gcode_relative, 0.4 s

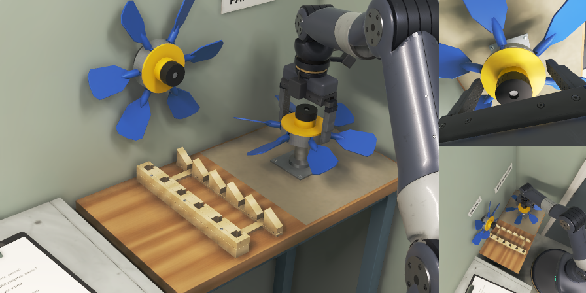R 528 -333 95, 0 0 -100, -99 16 0, 109. Base. Camera -160 814 831, 53 -67 -52, -76 -64 5

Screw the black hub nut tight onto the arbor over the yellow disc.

G91 G1 X-0.3 Y0.4 Z33.6
